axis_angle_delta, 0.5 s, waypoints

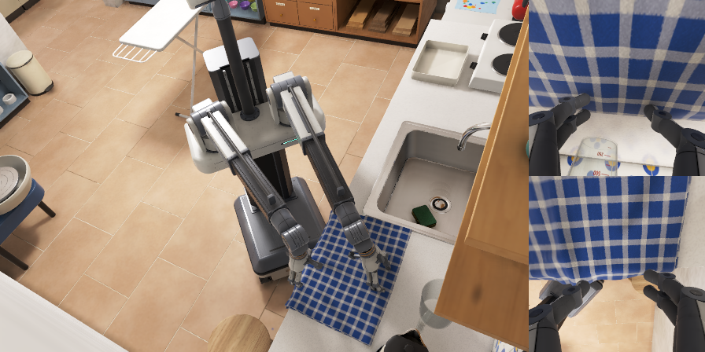R 712 -30 980, 0 -1 -100, 71 -71 1, 70, tips 0 -44 145, 12 43 147, -12 43 147. L 811 225 933, 34 25 -91, -70 71 -6, 70, tips 0 44 145, 12 -43 147, -12 -43 146. Camera 1329 -107 2336, -62 4 -78, 28 94 -17

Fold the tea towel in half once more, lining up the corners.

right gripper: 7.0; thumb: 0.0 0.0 0.0; index: 0.0 0.0 0.0; middle: 0.0 0.0 0.0
left position: -1.7 -1.6 -0.5; rotation: 0.56 -0.66 0.51 1.0; gripper: 6.9; thumb: 0.0 0.0 0.0; index: 0.0 -0.1 0.0; middle: 0.0 0.0 0.0
